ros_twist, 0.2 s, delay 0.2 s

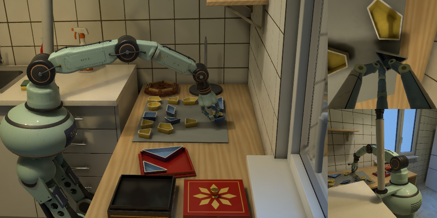R 716 179 53, 24 14 -96, 87 -47 15, 0, tips 0 -6 146, 8 5 147, -6 2 146. Base. Camera 698 -1670 876, -11 92 -38, 99 10 -4

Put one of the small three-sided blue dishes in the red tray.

twist: {linear: {x: -0.086, y: -0.161, z: 0.026}, angular: {x: -0.02, y: 0.02, z: 0.87}}
gripper: {position: 0.027}
thumb: {thumb_x: 0.000, thumb_y: 0.000, thumb_z: 0.000}
index: {index_x: 0.000, index_y: 0.000, index_z: 0.000}
middle: {middle_x: 0.000, middle_y: 0.000, middle_z: 0.000}
cmd_vel: {linear: {x: 0.000, y: 0.000}, angular: {z: 0.00}}
